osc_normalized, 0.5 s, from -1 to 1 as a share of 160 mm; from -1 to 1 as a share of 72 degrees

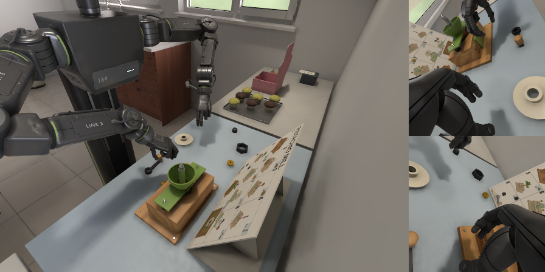R 383 -59 94, -1 0 -100, 68 73 -1, 42, tips 12 12 104, 20 67 105, 5 67 105, -8 34 56, -18 33 51. L 367 193 112, 0 0 -100, -53 85 0, 42, tips 13 -12 104, 20 -67 105, 5 -67 105, -8 -34 56, -18 -33 50. Base. Camera 771 -409 591, -42 67 -62, 83 56 4

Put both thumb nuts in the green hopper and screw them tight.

[0.192, 0.629, -0.221, -0.005, -0.001, -0.010, -0.05, 0.000, 0.000, 0.000, 0.000, 0.000, 0.000, 0.000, 0.000, 0.000, 0.000, 0.000, 0.000, 0.000, 0.000, 0.000, -0.307, 0.561, -0.174, -0.001, 0.000, -0.153, -0.03, 0.000, 0.000, 0.000, 0.000, 0.000, 0.000, 0.000, 0.000, 0.000, 0.000, 0.000, 0.000, 0.000, 0.000, 0.000, 0.000, 0.000, 0.000]
